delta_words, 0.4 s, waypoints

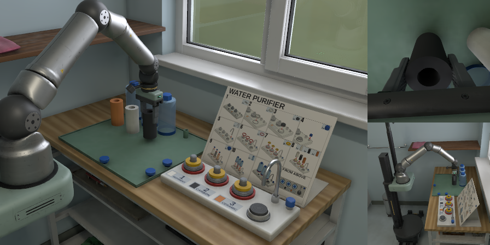R -126 658 1462, 0 100 0, -73 0 68, 56. Base. Camera 765, 1 42 91, 100 -2 0

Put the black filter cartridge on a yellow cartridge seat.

R right 83 up 46 near 111 tipaway 0 close 6 B500500500
